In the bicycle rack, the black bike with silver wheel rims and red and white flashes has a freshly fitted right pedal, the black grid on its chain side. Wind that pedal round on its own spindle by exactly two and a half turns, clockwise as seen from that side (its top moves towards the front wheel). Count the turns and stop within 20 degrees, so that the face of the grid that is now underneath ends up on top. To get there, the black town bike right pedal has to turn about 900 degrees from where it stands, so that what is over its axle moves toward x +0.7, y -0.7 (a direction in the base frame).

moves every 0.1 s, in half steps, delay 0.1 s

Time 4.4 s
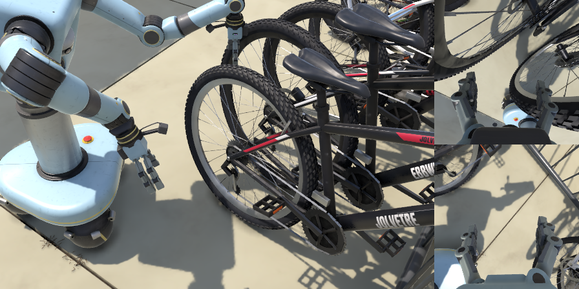C544 R447736461541590484514477404104e405623423 L505737618500600500503500400104e430705616

hold
R511506498500496496500 L497500501499500497500
R527514491502490489500 L494502501499498494500
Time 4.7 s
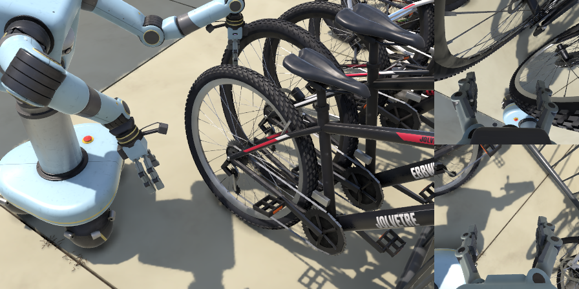C544 R448736461541590484514477404104e405623423 L505737618500600500503500400104e430705616

R544522483505484482500 L492504505499498490500
R558526476506478473500 L488504507501498487500
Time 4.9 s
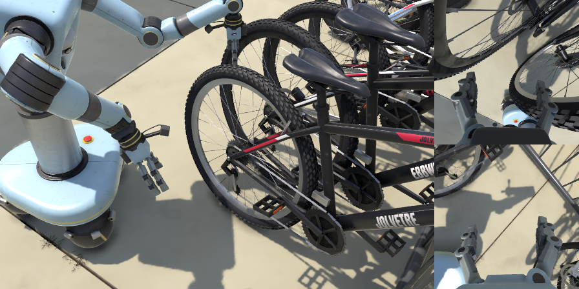C544 R450738460544589486516477404104e405625422 L504737618502600500504499400104e429707616

R563522472506476468500 L486502510501498484500
R559514471504476467500 L482502513501496484500
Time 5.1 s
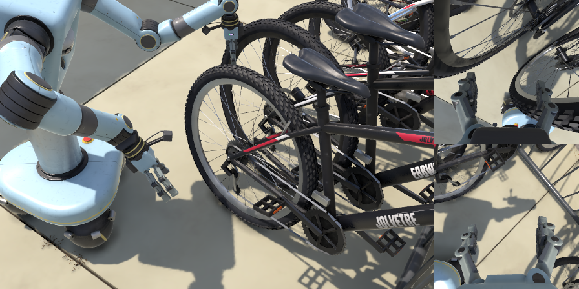C544 R458741457555583493523477406104e400632417 L503738619508600500504500400104e426710616

R553504470505476466500 L481500514499496483500
R548498469504476464500 L480498516501496484500
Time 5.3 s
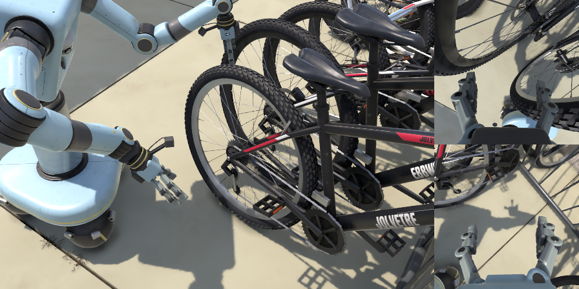C544 R464743453565576499528475407104e394639413 L501738620514599500506499400104e422714617

R543492470502476463500 L479494518501498484500
R539488475499476464500 L480492520501498484500
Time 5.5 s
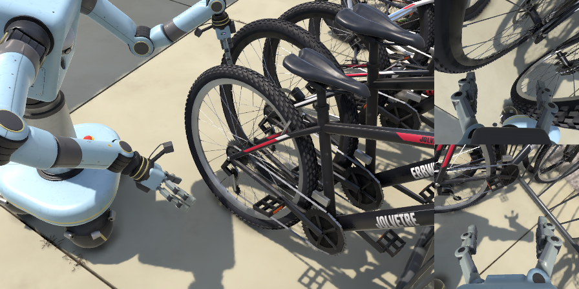C544 R468742450573568506533472410104e384648409 L499737622520598501507499400104e418717619

R536484478498476466500 L479490522502496485500
R533484478497476465500 L478488524502496485500
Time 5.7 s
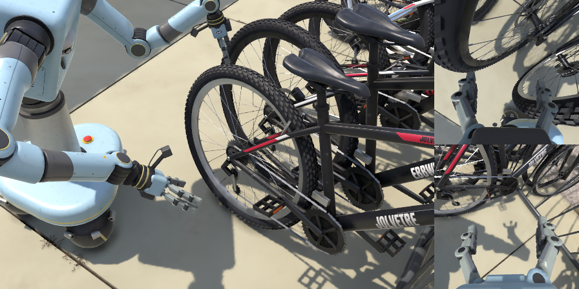C544 R472741448580559513537468413104e375657407 L497737624526596501508499400104e414721621

R532486483494476465500 L477488525502498485500
R534488488493476467500 L476484527502498485500
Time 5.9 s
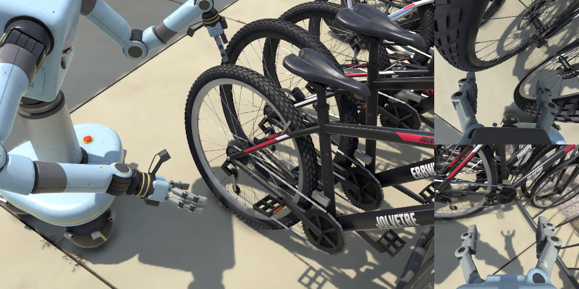C544 R476740445585549519541462417104e368665407 L494735627532595503509500400104e411723623

R534490495492480471500 L480484523503498488500
R526498500494486480500 L486488517503498492500
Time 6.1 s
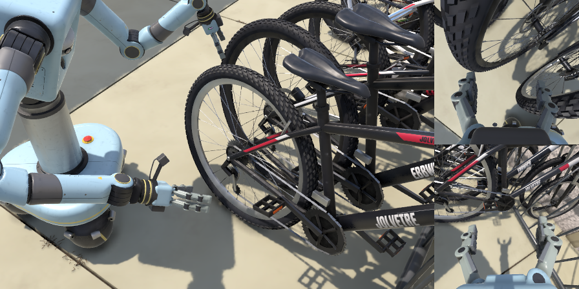C544 R479739444588540525543455422104e362677410 L492734629537593504510500400104e407725626

R521504501493490488500e490562527 L490492512502498494500
R519504503494492491500 L491494511502500494500
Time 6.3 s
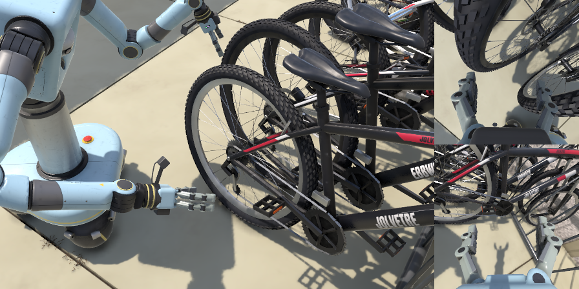C544 R481739445589536529544451425104e359686413 L491733631539592505510501401104e404726628

R521504501494492491500 L490492512502500494500
R521506501494492491500 L490494512502498497500
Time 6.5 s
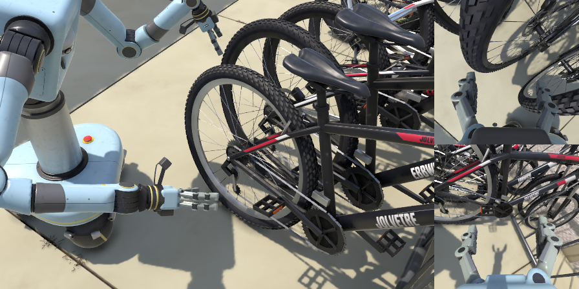C544 R484740445589534531545448428104e359691415 L490732632542591505510501401104e403727630

R543506511490488486500 L486486517503498492500
R573514523482482484500 L479478525505498489500
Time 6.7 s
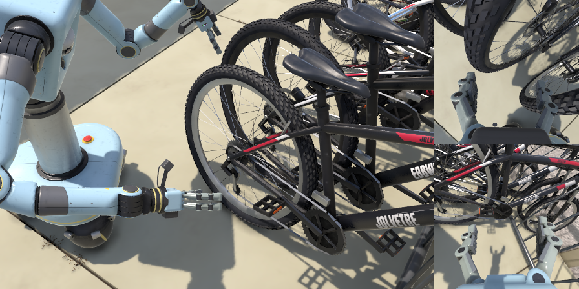C544 R486740445589532533545444430104e360696418 L489731633543590506511502401104e401727631

R596520535479480484500 L475476532506498487500
R603520540480484490500 L477472533506498487500
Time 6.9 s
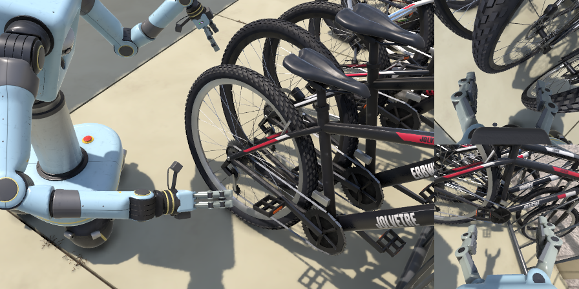C544 R493742447589529536546439436104e364708426 L487729636546588508512503401104e399728635

R603516542480486494500 L477472533506498487500
R605510544479488499500 L477472533508498488500
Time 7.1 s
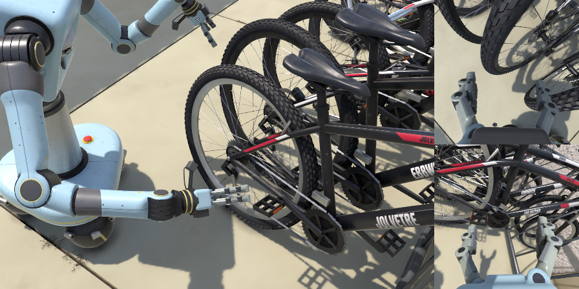C544 R506745453587528541548432445104e375717436 L484726640551585511513505401104e395728640

R591504539482492503500 L478474526505498492500
R572500532486494503500 L484478521504498493500
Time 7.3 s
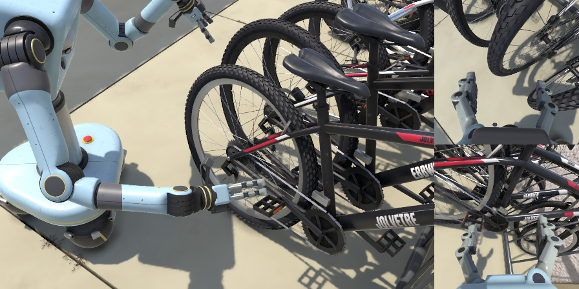C544 R517746459585531544550428452104e388721445 L481723643555583514514507401104e392727645

R541498517489498502500 L490486512503500495500
R517498504494500501500
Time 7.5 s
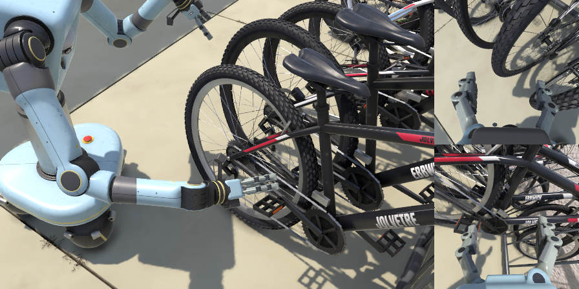C544 R524746462583533544552426457104e397721450 L480721645556581515515508401104e390726649

hold
R499498497
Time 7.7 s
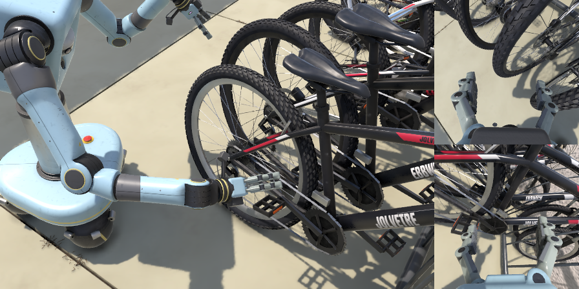C544 R525746462583535544553426458104e399721452 L479721645557581515515508401104e389726651

hold
R498508499 L500508500
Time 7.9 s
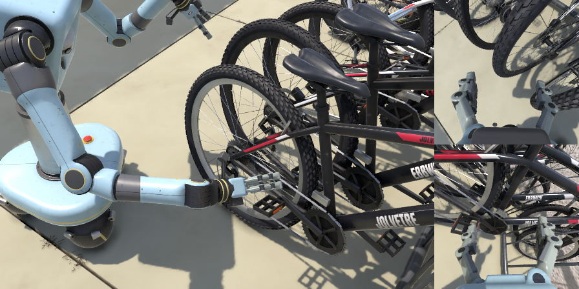C544 R525746462583535543553426458104e399721452 L480721645557581515515508401104e389726651

R498528499e498522499 L500524500499500502500e501520503
R498546499499500502500e498542496 L498544499e503538507
